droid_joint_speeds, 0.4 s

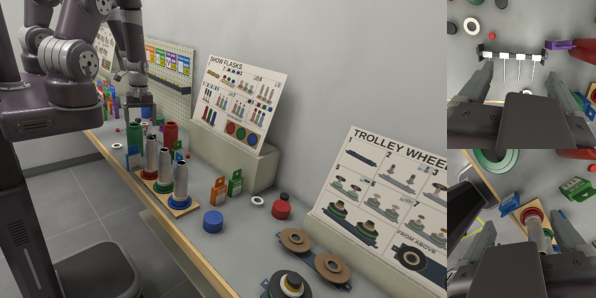R joints -32 31 17 124 -4 8 -34, 307 -35 202, -1 -2 -100, 95 -33 0, 90. L joints 6 13 50 95 20 11 -32, 436 218 216, 22 -4 -98, -11 -99 2, 88. Torso joints 850. Base. Camera -97 -918 598, 63 62 -46, 74 -67 10

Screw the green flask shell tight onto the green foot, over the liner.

[-0.40, 0.32, -0.15, -0.54, 0.04, 0.39, -0.26, 0.05, 0.60, 0.17, 0.25, -0.75, 0.41, 0.30, -0.97, 0.07, 0.000, 0.000, 0.000, 0.000]
